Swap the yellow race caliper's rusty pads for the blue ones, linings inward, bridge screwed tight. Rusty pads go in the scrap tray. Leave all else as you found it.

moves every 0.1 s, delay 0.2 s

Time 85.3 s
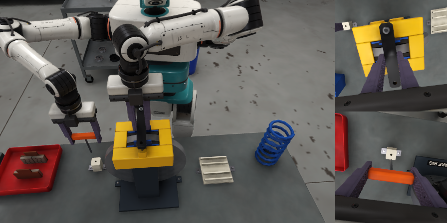C547 R429665373500600500600500507083e374587422 L483626357500600500600500507025e550561392

L500502500
L500505500
L500506500
L500506500
L500506500
L500506500
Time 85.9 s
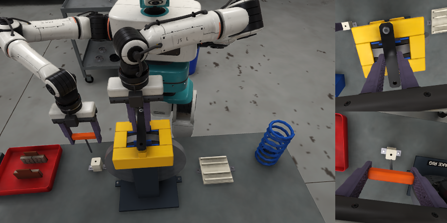C547 R430665373500600500600500507083e374587422 L483628357500600500600500507025e550562392

L500506500
L500506500
hold
hold
L500501500500500500515
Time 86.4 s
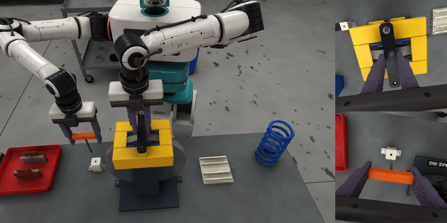C547 R430665373500600500600500507083e374587422 L483631357500600500600500507025e550563391

hold
hold
hold
hold
hold
R500493500500499500500 L500492500500500500540
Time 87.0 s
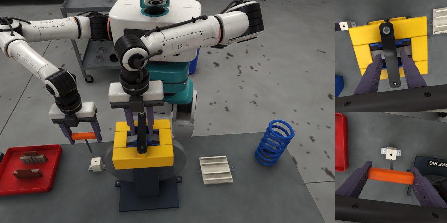C547 R429665373500600500600500507083e374587422 L483631357500600500600500507040e550563391

R500485500 L502483500500500500540
R500472500500498500500 L509474503500500500540e506489508
R500461500500496500500 L519469506500500500527e515485511
R500454500500496500500 L533478511e532488511
R500452501500496500500 L546492514e546494511
